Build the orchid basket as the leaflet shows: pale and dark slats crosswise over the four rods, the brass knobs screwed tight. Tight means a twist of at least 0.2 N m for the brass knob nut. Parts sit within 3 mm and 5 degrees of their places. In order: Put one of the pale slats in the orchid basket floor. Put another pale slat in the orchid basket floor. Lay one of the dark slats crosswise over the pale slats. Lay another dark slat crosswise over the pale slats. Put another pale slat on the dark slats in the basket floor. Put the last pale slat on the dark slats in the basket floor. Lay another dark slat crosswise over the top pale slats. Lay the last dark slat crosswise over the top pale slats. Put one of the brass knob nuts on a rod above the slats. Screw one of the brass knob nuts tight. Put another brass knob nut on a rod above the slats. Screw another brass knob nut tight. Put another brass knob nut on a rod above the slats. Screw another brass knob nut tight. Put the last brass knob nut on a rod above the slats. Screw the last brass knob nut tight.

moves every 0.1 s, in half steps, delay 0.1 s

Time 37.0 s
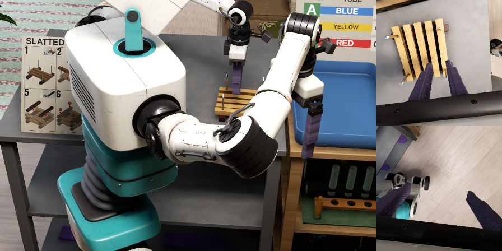C537 R556712526500600500545500411128e524665460 L538774670501600500484501401030e470689696

L424498579499492502500
L424500579499490502500
L424500579500490500500
L424500579502490501500
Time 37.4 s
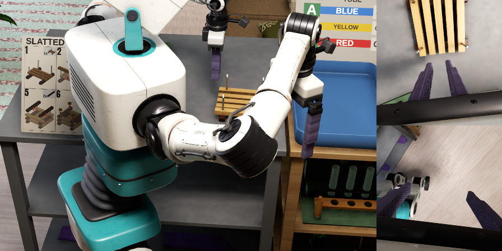C537 R556712526500600500545500411128e524665460 L522773687500600500489500401030e449691702

L425502577501490503500
L425502577499490502500
L424500579500490500500
L424500579502490501500
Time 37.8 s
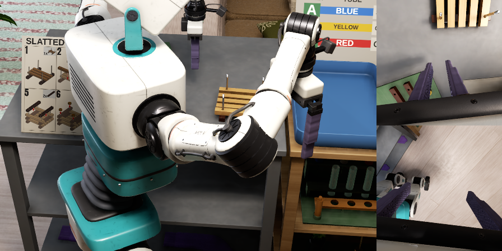C537 R556712526500600500545500411128e524665460 L505773704500600499496499400030e431696703

L424500579501490503500
L425500577501490503500
L424500579502490501500
L424500579500490500500
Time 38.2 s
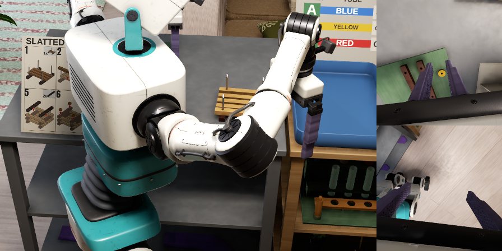C537 R556712526500600500545500411128e524665460 L487773723500600500505500400030e413702700

L424500579499490502500
L427502578501490503500
L434518570502490501500
L445536559502490501500
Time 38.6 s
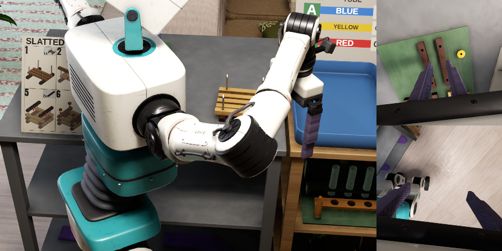C537 R556712526500600500545500411128e524665460 L472773738500600499512499401030e409704699

L467552533502492501500
L490560511502492501500
L499550502
L503532499
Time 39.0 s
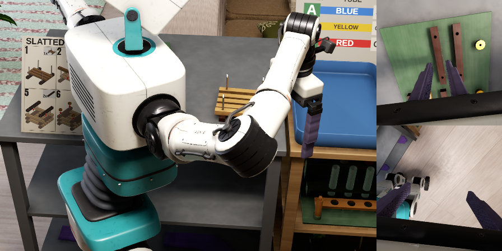C537 R556712526500600500545500411128e524665460 L464784746500600499518499402030e408705698

L501514498
L501504498
L502500501
hold
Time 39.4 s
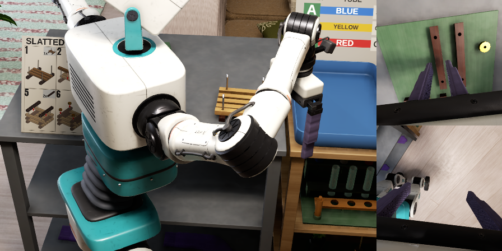C537 R556712526500600500545500411128e524665460 L465788746500600500519500402030e408705698

L500502500
L500510500
L500522500
L502536501
L502542501
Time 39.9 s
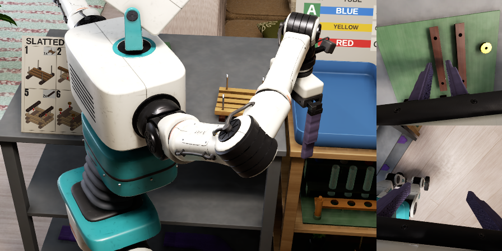C537 R556712526500600500545500411128e524665460 L465790746500600500519500402030e409705699

L501534498
L501522498
L500510500
hold
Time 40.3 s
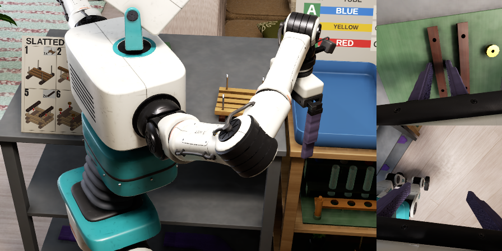C537 R556712526500600500545500411128e524665460 L465798746500600500519500402030e411705700

hold
L500500500500500500470
hold
hold
hold
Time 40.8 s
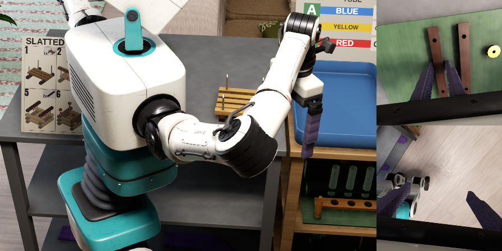C537 R556712526500600500545500411128e524665460 L465798746500600500519500402019e411705700

hold
hold
L500486500
L500466500500498500500
L503438499500490500500
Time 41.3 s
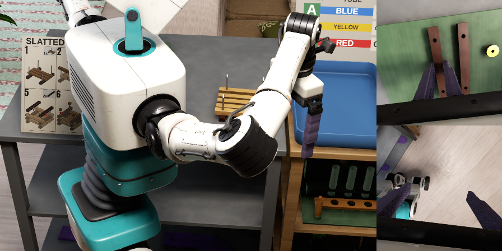C537 R556712526500600500545500411128e524665460 L465795746500600500519500402019e410705699

L507416494500480500500
L520410482500472500500
L534418466499468502500
L553442449499466502500
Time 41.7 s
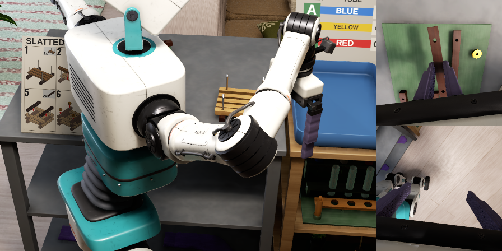C537 R556712526500600500545500411128e524665460 L468778743501600501535500406019e407705698

L566468437498466499500
L572486431498466499500
L574496427498466499500
Re500500500 L575500427498466499500e544480514
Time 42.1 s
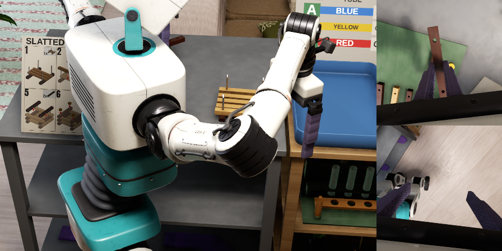C537 R556712526500600500545500411128e524665460 L482772729500600500558500418019e412703700

L575500427500466500500
L575498429500466500500
L572502426498466499500
L573500429499464497500
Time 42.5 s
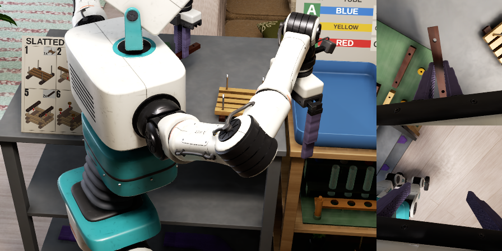C537 R556712526500600500545500411128e524665460 L498772713499600500576501436019e423699703

L575500427499464497500e571478505
L574500427498466499500
L575498429500466500500
L573502429500466500500
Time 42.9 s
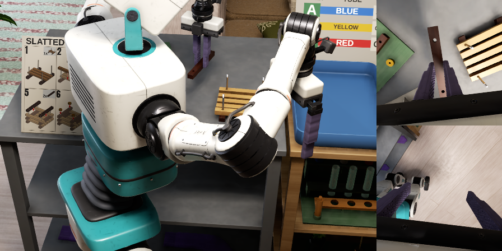C537 R556712526500600500545500411128e524665460 L515772698500600500591500458019e438695704

L570504432500468500500
L561506444499472497500
L549510454499478497500
L530514470499486497500
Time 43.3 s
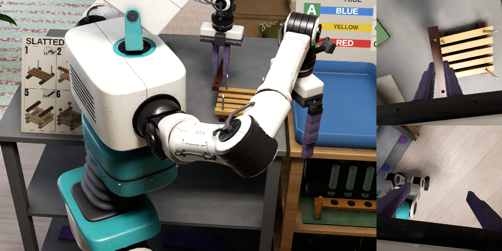C537 R556712526500600500545500411128e524665460 L529773684500600500598500479019e455693701

L514514486500494500500
L504508495500498500500
hold
L500500500
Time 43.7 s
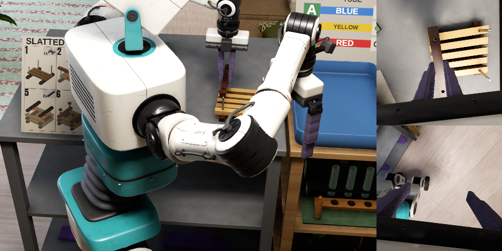C537 R556712526500600500545500411128e524665460 L532775681500600500599500484019e461693700

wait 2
L500504500
L500510500
L500512500
L500512500
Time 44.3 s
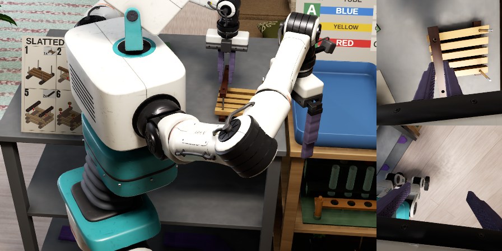C537 R556712526500600500545500411128e524665460 L532776681500600500599500484019e461694700

L500510500e503496499
L500510500
L500510500
L500512500
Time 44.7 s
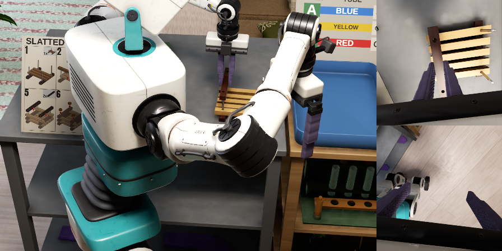C537 R556712526500600500545500411128e524665460 L532779681500600500599500484019e461694700

L500510500
L500510500
hold
hold
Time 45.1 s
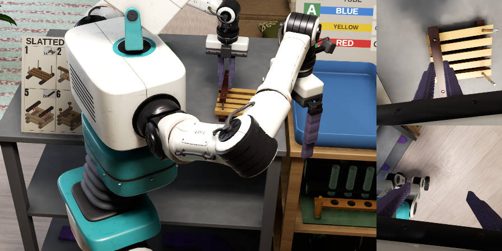C537 R556712526500600500545500411128e524665460 L532781681500600500599500484019e462695700

hold
L500512500
L500526500
L500538500
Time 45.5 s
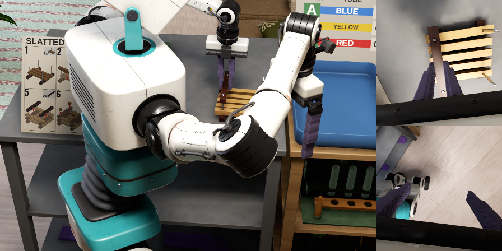C537 R556712526500600500545500411128e524665460 L532782681500600500599500484019e462695700

L500542500
L500534500
L500522500500500500511
L500510500
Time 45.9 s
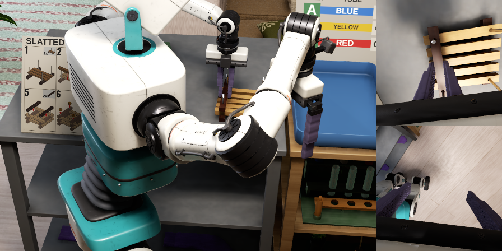C537 R556712526500600500545500411128e524665460 L532791681500600500599500484019e463699700

hold
hold
hold
hold
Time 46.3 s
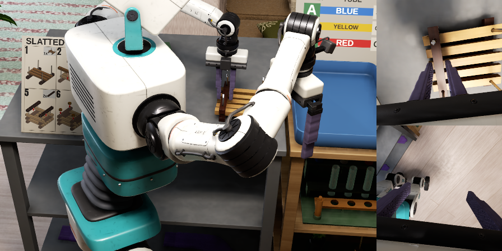C537 R556712526500600500545500411128e524665460 L532792681500600500599500484030e464699700

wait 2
L500486500
L497470503
L477460517500504500500
L455460535500508500500
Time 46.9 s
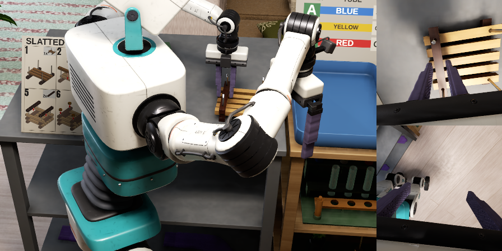C537 R556712526500600500545500411128e524665460 L532789681500600500599500484030e463698700

L443472545500518500500
L438488548500530500500
L438498548500536500500
L437500549499536502500e432500505
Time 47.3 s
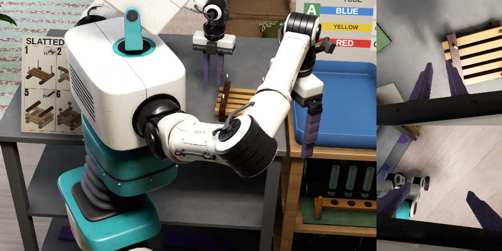C537 R556712526500600500545500411128e524665460 L520783690501600500595500470030e448697703

L439500550499536502500
L440500548500536500500
L438500548502534501500
L437500549502534501500
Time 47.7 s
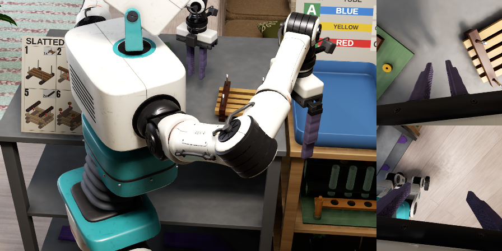C537 R556712526500600500545500411128e524665460 L507783701501600500584499445030e433698704

L440500548500536500500
L439500550500536500500
L437500549501536503500
L438500548501534503500
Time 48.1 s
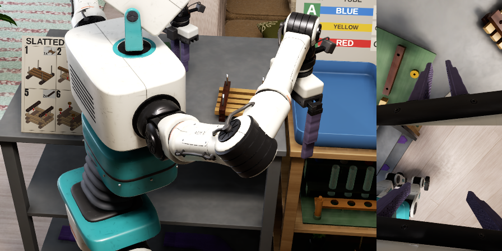C537 R556712526500600500545500411128e524665460 L492782713501600500564499423030e417703701

L440500548500534500500
L437500549500536500500
L437500549502536501500
L440502548502536501500
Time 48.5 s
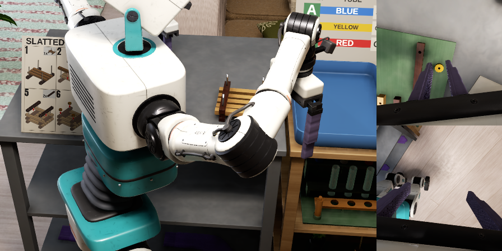C537 R556712526500600500545500411128e524665460 L480782722501600500545499410030e409705699

L446512542499534502500
L458522534499528502500
L476526519500518500500
L491522507502510501500
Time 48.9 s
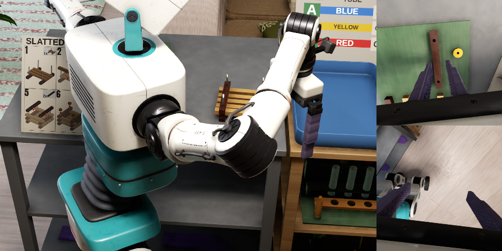C537 R556712526500600500545500411128e524665460 L468785731500600499521499402030e403707696

L499512502
hold
hold
hold
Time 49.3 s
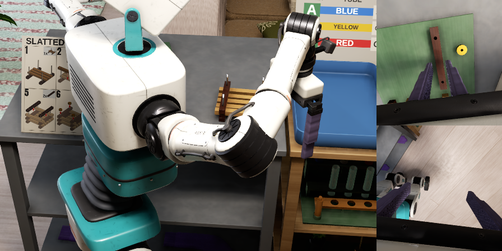C537 R556712526500600500545500411128e524665460 L467788732500600500517500401030e403707696

L500512500
L500524500
L500536500
L502542501
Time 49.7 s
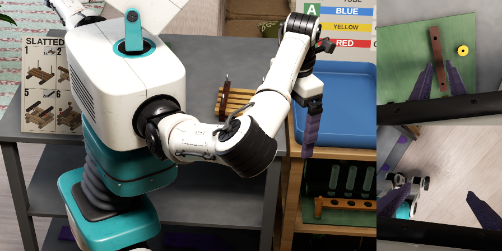C537 R556712526500600500545500411128e524665460 L467791732500600500517500401030e403707696

L501536498
L500522500
hold
L500502500
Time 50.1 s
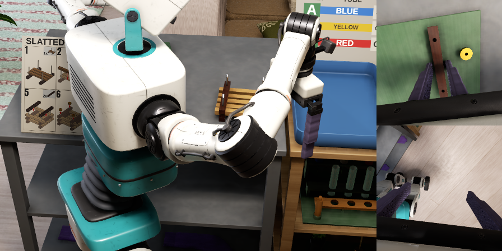C537 R556712526500600500545500411128e524665460 L467798732500600500517500401030e405707697

L500500500500500500470
hold
hold
hold
hold
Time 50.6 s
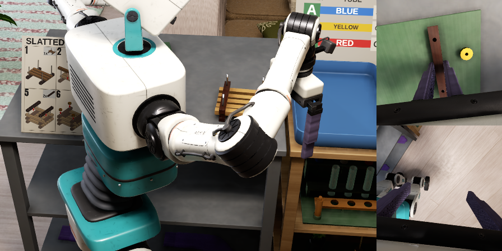C537 R556712526500600500545500411128e524665460 L467798732500600500517500401019e405707697

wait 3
L501484498
L501464498500498500500
L503434499500490500500
L508414496498480499500
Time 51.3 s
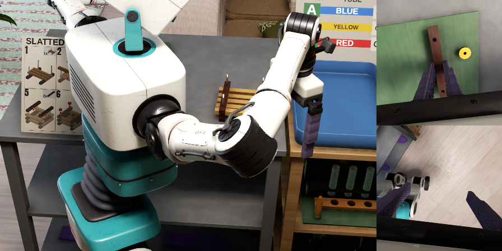C537 R556712526500600500545500411128e524665460 L467794732500600500518500402019e404707696

L527410484498474499500
L547420470499470502500
L571444458499470502500
L584472450500470500500
